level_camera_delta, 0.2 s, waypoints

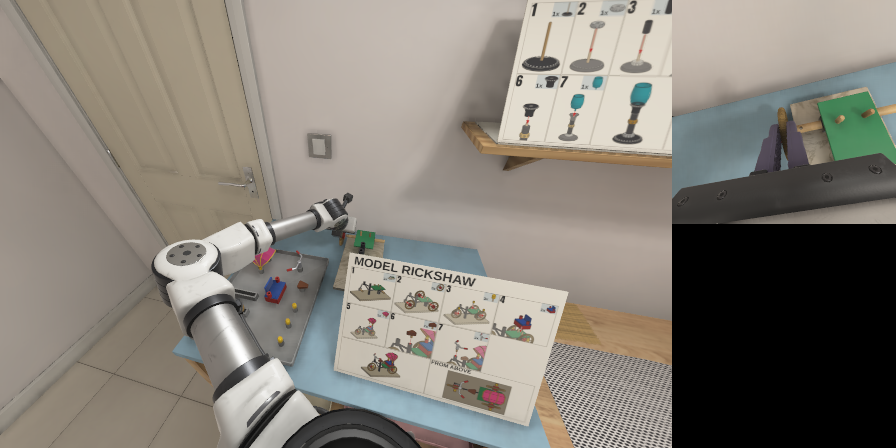R 24 533 649, 14 77 62, 97 1 -24, 9. Base. Head 9 38. Camera 626, 0 62 79, 100 0 0

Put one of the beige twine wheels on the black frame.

R507499501500500500491 B500500500
